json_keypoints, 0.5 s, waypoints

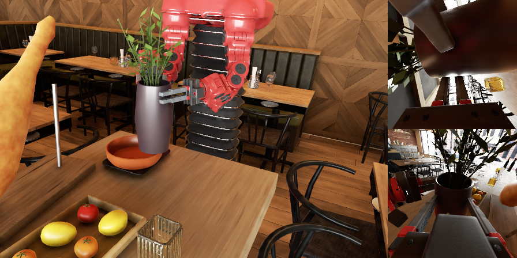R 740 104 281, 76 59 -27, 61 -79 0, 74. L 810 186 285, 95 -30 0, 3 9 -100, 11. Camera 1534 625 533, -84 -39 -38, -44 90 6
{"right": {"points": [648.7, 33.0, 313.0, 711.5, 140.8, 280.9, 768.9, 66.3, 280.5]}, "left": {"points": [695.1, 221.9, 285.1, 810.0, 187.4, 269.6, 809.2, 184.6, 299.9]}}

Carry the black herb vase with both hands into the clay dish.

{"right": {"points": [643.5, 2.8, 316.3, 698.4, 114.4, 285.7, 759.3, 48.2, 285.7]}, "left": {"points": [687.6, 166.9, 289.4, 803.1, 133.9, 274.0, 802.1, 130.9, 305.5]}}
